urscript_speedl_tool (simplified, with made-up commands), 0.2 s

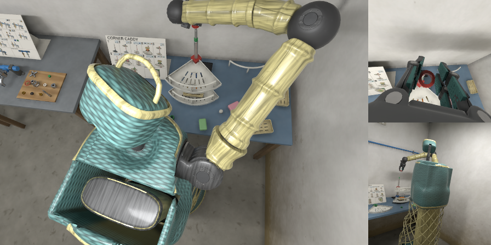R 13 743 820, 33 72 62, 88 0 -47, 36. Base. Camera 1297, -6 94 35, 100 6 0

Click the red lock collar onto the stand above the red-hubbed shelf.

speedl(in_tool([0.029, -0.029, 0.076, 0.09, 0.01, -0.08]), a=5)
rq_move(255)
set_base([0.000, 0.000, 0.00])
